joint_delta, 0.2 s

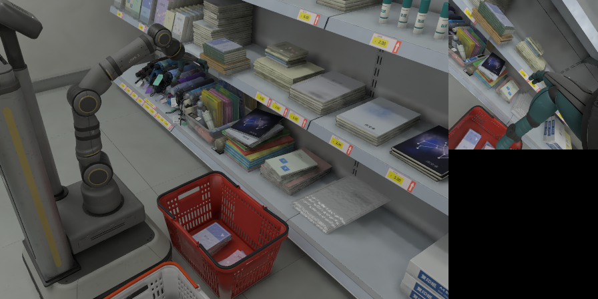R joints 15 -5 9 72 5 73 -4, 459 -8 762, 6 1 -100, 100 -1 6, 81, tips 13 -28 92, 18 106 93, 3 107 94. Torso joints 8. Base. Camera -287 -1173 1378, 51 65 -56, 79 -61 0

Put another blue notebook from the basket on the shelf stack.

R508466503589469447553500t500499500i500501499m500500500
